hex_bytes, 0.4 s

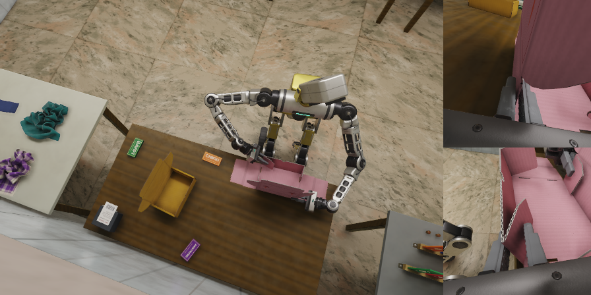R 173 1618 468, 81 44 -39, -25 -34 -91, 20. L 313 1616 253, -93 24 29, 30 1 95, 6. Base. Camera 2440, -5 94 33, 100 6 0

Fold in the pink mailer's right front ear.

7FD7F7800800800800F34800800800800800800F77800800800
